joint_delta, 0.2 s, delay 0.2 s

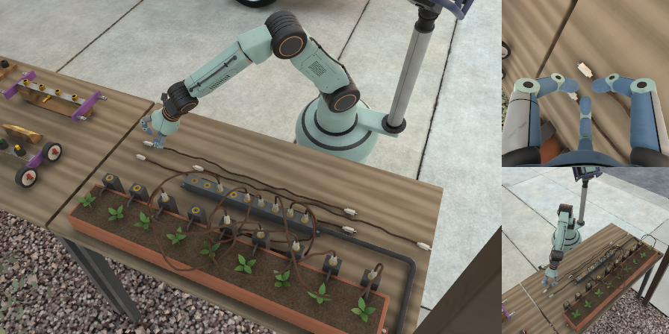R joints 48 23 92 -22 30 -127, 366 -521 905, 8 -56 -82, -13 81 -57, 22, tips 0 -19 133, 16 10 133, -16 10 133. Torso joints 123. Base. Camera 1103 230 1908, -57 -30 -77, -42 90 -3

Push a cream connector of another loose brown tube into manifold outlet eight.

R502518490493494511501i500501499m500500499 B500500500
